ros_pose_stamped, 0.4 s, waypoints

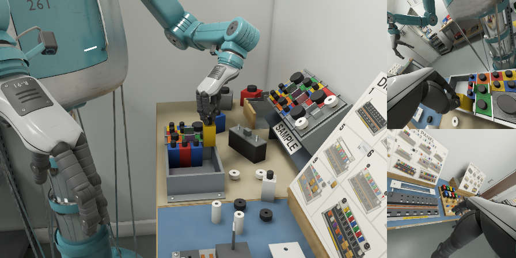R 507 -253 272, 0 0 -100, 100 0 0, 96, tips 15 -12 123, 21 106 124, 4 106 125. L 349 223 142, -1 -1 -100, 0 100 -1, 2, tips 15 -35 124, 16 -59 125, 6 -45 62. Base. Camera 814 -390 512, -57 68 -46, 77 64 -1
right_pose: {position: {x: 0.5074, y: -0.2533, z: 0.2724}, orientation: {x: 0.707, y: 0.707, z: 0.000, w: 0.000}}
right_gripper: {position: 0.0960}
right_thumb: {thumb_x: 0.0150, thumb_y: -0.0120, thumb_z: 0.1231}
right_index: {index_x: 0.0212, index_y: 0.1056, index_z: 0.1243}
right_middle: {middle_x: 0.0040, middle_y: 0.1063, middle_z: 0.1253}
left_pose: {position: {x: 0.3492, y: 0.2233, z: 0.1423}, orientation: {x: -0.002, y: -1.000, z: 0.005, w: 0.003}}
left_gripper: {position: 0.0025}
left_thumb: {thumb_x: 0.0151, thumb_y: -0.0346, thumb_z: 0.1240}
left_index: {index_x: 0.0157, index_y: -0.0590, index_z: 0.1252}
left_middle: {middle_x: 0.0065, middle_y: -0.0452, middle_z: 0.0623}
base: {forward: 0.0000, left: 0.0000, turn_left: 0.000}

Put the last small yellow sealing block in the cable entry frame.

right_pose: {position: {x: 0.5075, y: -0.2534, z: 0.2723}, orientation: {x: 0.707, y: 0.707, z: 0.000, w: 0.000}}
left_pose: {position: {x: 0.3459, y: 0.2202, z: 0.1243}, orientation: {x: -0.003, y: -1.000, z: 0.007, w: 0.005}}
left_gripper: {position: 0.0000}
left_thumb: {thumb_x: 0.0162, thumb_y: -0.0496, thumb_z: 0.1190}
left_index: {index_x: 0.0179, index_y: -0.0446, index_z: 0.1202}
left_middle: {middle_x: 0.0064, middle_y: -0.0452, middle_z: 0.0622}
base: {forward: 0.0000, left: -0.0001, turn_left: 0.000}
